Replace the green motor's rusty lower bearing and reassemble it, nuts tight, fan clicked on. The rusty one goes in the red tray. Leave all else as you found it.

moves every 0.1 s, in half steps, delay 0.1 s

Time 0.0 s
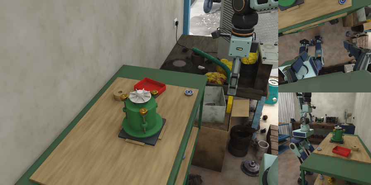C535 R575622427500600501539499592138e605529346

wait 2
R500502500e496490502
Re492478505
Re488470505
Re484466505
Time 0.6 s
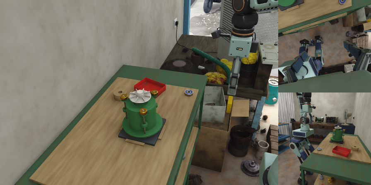C535 R575622427500600501539499592138e604526347

Re482462507
Re483462509
Re482466507
Re484470507
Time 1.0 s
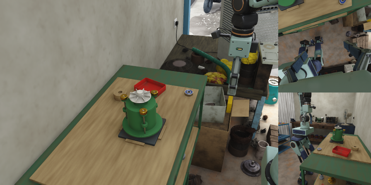C535 R576622427500600500539500592138e600518349

R498498500e488478505
Re494486502
hold
hold
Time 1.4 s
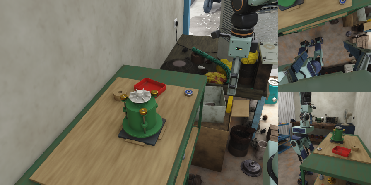C535 R575622427500600501539499592138e598514350

hold
B500498500
B501495500
B502490500
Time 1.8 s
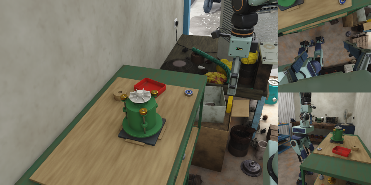C535 R576621428500600501539499592138e598514351

B502484500
B502479500
B503476500
B504472500
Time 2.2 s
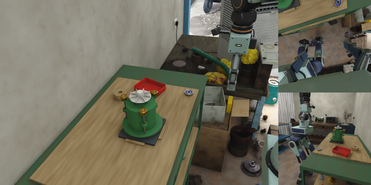C535 R578621436500600501539499592138e601514359

R500500500 B504469500
B504467500
B505465500
B505463500
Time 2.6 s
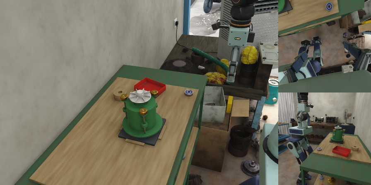C535 R582621452500600501539499592138e604514373

B505463500
B505463500
B505465500
B505466500
